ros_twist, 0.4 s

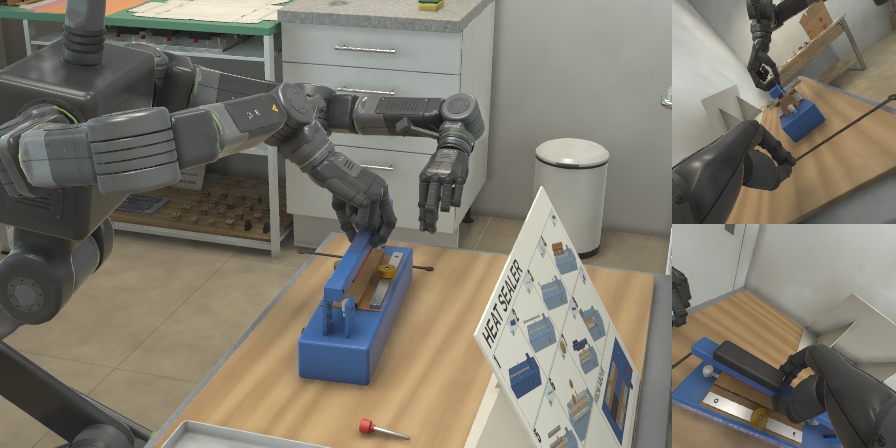R 529 -124 150, 6 12 -99, 99 -13 4, 19, tips 15 29 124, 24 62 126, 7 63 125, -10 43 56, -22 42 51. L 603 119 69, -6 -37 -93, 15 91 -38, 0, tips 13 -42 123, 23 -47 125, 6 -53 125, -10 -42 60, -22 -41 54. Base. Camera 736 -1506 753, -16 91 -39, 98 17 -1

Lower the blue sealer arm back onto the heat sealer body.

right_twist: {linear: {x: 0.001, y: 0.001, z: -0.008}, angular: {x: -0.04, y: -0.03, z: 0.04}}
right_gripper: {position: 0.003}
right_thumb: {thumb_x: 0.000, thumb_y: 0.000, thumb_z: 0.000}
right_index: {index_x: 0.000, index_y: 0.000, index_z: 0.000}
right_middle: {middle_x: 0.000, middle_y: 0.000, middle_z: 0.000}
right_ring: {ring_x: 0.000, ring_y: 0.000, ring_z: 0.000}
right_little: {little_x: 0.000, little_y: 0.000, little_z: 0.000}
left_twist: {linear: {x: 0.000, y: 0.001, z: 0.000}, angular: {x: 0.00, y: 0.00, z: 0.00}}
left_gripper: {position: 0.000}
left_thumb: {thumb_x: 0.000, thumb_y: 0.000, thumb_z: 0.000}
left_index: {index_x: 0.000, index_y: 0.000, index_z: 0.000}
left_middle: {middle_x: 0.000, middle_y: 0.000, middle_z: 0.000}
left_ring: {ring_x: 0.000, ring_y: 0.000, ring_z: 0.000}
left_little: {little_x: 0.000, little_y: 0.000, little_z: 0.000}
cmd_vel: {linear: {x: 0.000, y: 0.000}, angular: {z: 0.000}}
